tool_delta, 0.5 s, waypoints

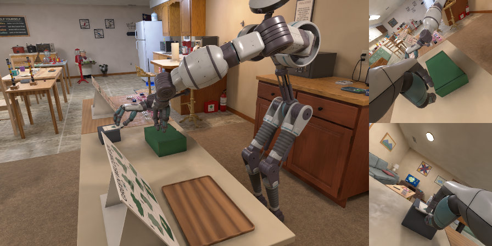R -400 497 1359, -57 77 -30, -68 -64 -35, 9, tips 22 40 153, 29 68 155, 6 71 155. L -114 415 1070, -1 100 -1, 43 0 -90, 18, tips 21 -39 153, 30 -77 154, 6 -77 154. Base. Camera 586, -1 35 94, 100 2 0

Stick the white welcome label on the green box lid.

R500499496500500500491t499509500i500498500m500496500 L500500500500500500501t500500500i500500500m500500500 B500500500
